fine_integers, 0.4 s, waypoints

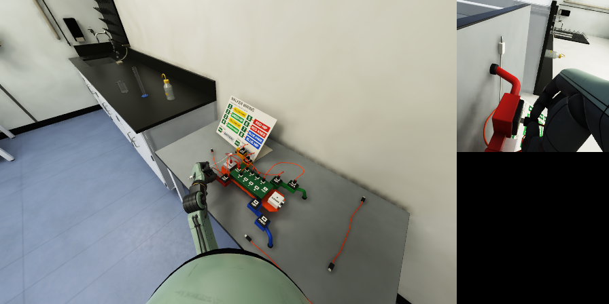R 631 87 101, 68 -59 -44, 70 70 14, 1, tips 22 41 128, 25 68 131, 8 54 77, -13 51 68. Base. Head 0 44. Camera 112 0 736, 72 0 -69, 0 -100 0
63077,8679,10069,8560,18516,-3541,85,2160,4080,12832,2479,6763,13097,830,5388,7691,-1337,5097,6833,0,0,0,-5,7674

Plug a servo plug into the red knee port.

63211,8578,8948,8563,18511,-3534,0,2378,5567,12041,2737,5275,12295,828,5388,7662,-1335,5151,6800,5,0,3,1,7678
